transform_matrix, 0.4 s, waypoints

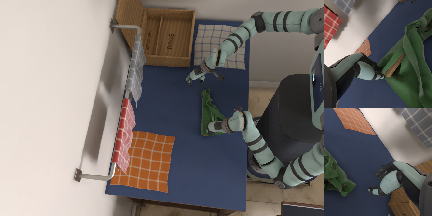R 555 -104 66, -1 0 -100, 97 25 -1, 32, tips 13 17 105, 18 62 105, 4 62 105. L 459 122 36, 5 0 -100, -100 -9 -5, 0, tips 12 -34 106, 19 -40 105, 3 -39 106. Base. Camera 519 560 1364, 13 -37 -92, -99 -12 -9
right matrix: -0.252 0.968 -0.008 0.555 0.968 0.252 0.001 -0.104 0.003 -0.007 -1.000 0.066; gripper: 0.032; thumb: 0.013 0.017 0.105; index: 0.018 0.062 0.105; middle: 0.004 0.062 0.105
left matrix: 0.086 -0.995 0.049 0.459 -0.996 -0.086 0.004 0.122 0.000 -0.049 -0.999 0.036; gripper: 0.000; thumb: 0.012 -0.034 0.106; index: 0.019 -0.040 0.105; middle: 0.003 -0.039 0.106
base: 0.000 0.000 0.000

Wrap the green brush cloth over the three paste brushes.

right index: 0.018 0.061 0.106; middle: 0.004 0.061 0.106
left matrix: 0.086 -0.995 0.049 0.460 -0.996 -0.086 0.004 0.122 0.000 -0.049 -0.999 0.040; thumb: 0.014 -0.052 0.100; index: 0.016 -0.032 0.102; middle: 0.004 -0.034 0.103
